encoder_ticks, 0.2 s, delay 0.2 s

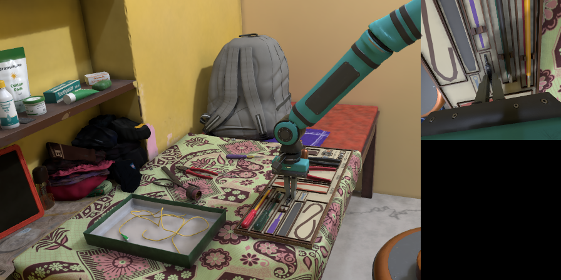R joints 42 6 131 0 42 87, 446 -345 29, 0 0 -100, 78 -63 0, 8. Base. Camera 932 830 725, -18 -91 -36, -97 23 -8
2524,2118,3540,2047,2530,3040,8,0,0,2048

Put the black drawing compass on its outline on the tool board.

2524,2120,3540,2047,2528,3045,23,0,0,2048
